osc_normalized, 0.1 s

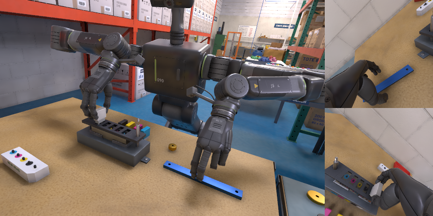R 487 -62 912, 1 0 -100, 100 -1 1, 34, tips 15 22 124, 24 71 125, 6 71 125, -10 40 59, -21 40 53. L 476 280 845, 2 0 -100, -100 2 -2, 62, tips 15 -8 124, 24 -85 125, 6 -85 125, -10 -40 66, -21 -39 59. Base. Camera 884 333 1161, -84 -38 -38, -44 89 9

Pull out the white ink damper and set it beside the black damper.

[-0.001, -0.001, 0.006, 0.000, 0.000, 0.000, 0.73, -0.003, -0.019, 0.010, -0.002, 0.012, 0.003, 0.001, 0.010, 0.003, 0.000, 0.000, 0.000, -0.002, 0.003, -0.006, 0.000, 0.000, 0.000, 0.000, 0.000, 0.000, -0.29, 0.000, 0.000, 0.000, 0.000, 0.000, 0.000, 0.000, 0.000, 0.000, 0.000, 0.000, 0.000, 0.000, 0.000, 0.000, 0.000, 0.000, 0.000]
